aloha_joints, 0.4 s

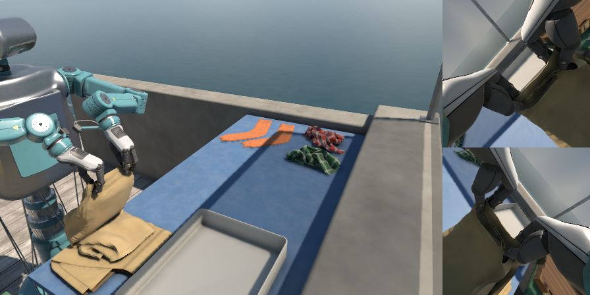R joints 109 37 -104 106 63 -58 62, 553 -106 243, 5 1 -100, 95 31 5, 0, tips 21 35 125, 21 52 126, 4 46 125. L joints 82 16 -69 96 41 -90 61, 556 13 244, 5 -1 -100, -99 15 -5, 0, tips 14 -36 125, 22 -50 126, 3 -49 125. Torso joints 321. Base. Camera 1242 -589 752, -44 78 -46, 88 48 -3
[1.423, 0.273, -1.199, 1.676, 0.707, -1.571, 1.069, 0.00, 0.014, -0.036, 0.125, 0.022, -0.050, 0.126, 0.003, -0.049, 0.125, 1.902, 0.642, -1.807, 1.845, 1.098, -1.017, 1.080, 0.00, 0.021, 0.035, 0.125, 0.021, 0.052, 0.126, 0.004, 0.046, 0.125, 0.321, 0.000, 0.000, 0.000]

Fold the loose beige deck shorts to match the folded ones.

[1.417, 0.253, -1.206, 1.585, 0.706, -1.523, 1.021, 0.00, 0.020, -0.075, 0.105, 0.018, -0.025, 0.112, 0.005, -0.038, 0.119, 1.874, 0.610, -1.809, 1.755, 1.122, -0.994, 1.029, 0.00, 0.020, 0.071, 0.107, 0.018, 0.024, 0.111, 0.005, 0.035, 0.118, 0.322, 0.000, 0.000, 0.000]
